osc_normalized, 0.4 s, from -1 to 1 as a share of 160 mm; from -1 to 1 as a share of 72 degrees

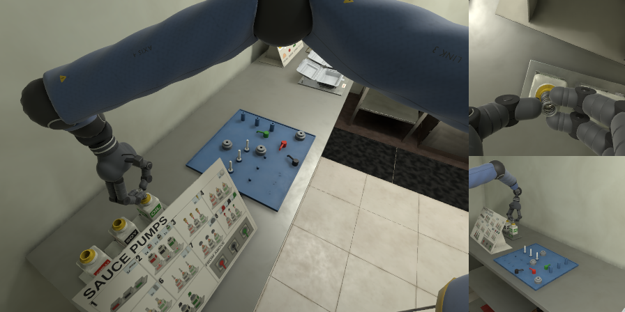R 908 -10 160, -21 -4 -98, -22 98 1, 5, tips 0 -17 158, 15 12 160, -15 10 160. Base. Camera 479 161 729, 35 -58 -74, -85 -52 1

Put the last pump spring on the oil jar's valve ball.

[0.020, 0.007, -0.016, 0.008, -0.017, 0.000, 0.97, 0.000, 0.000, 0.000, 0.000, 0.000, 0.000, 0.000, 0.000, 0.000, 0.000, 0.000, 0.000]
